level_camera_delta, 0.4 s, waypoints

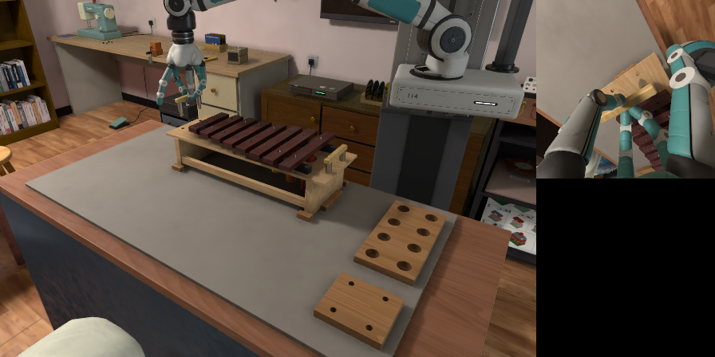R -235 356 1118, 0 100 0, 83 0 -56, 10, tips 0 -14 146, 89 -29 145, 7 11 145, -7 10 145, -89 -29 145. Base. Camera 571, 0 50 87, 100 0 0

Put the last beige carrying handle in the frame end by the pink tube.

R499533500500500500498t500528480i500500500m496478486r505477485l500500500 B500500500
